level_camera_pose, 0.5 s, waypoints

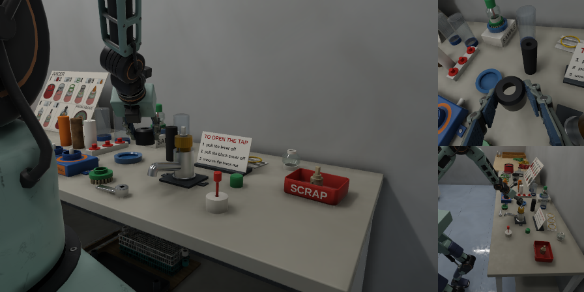R -207 186 863, -4 68 73, 100 0 5, 52. Camera 299, 0 25 97, 100 -1 0
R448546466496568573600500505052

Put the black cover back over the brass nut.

R474527454511568573599501484042
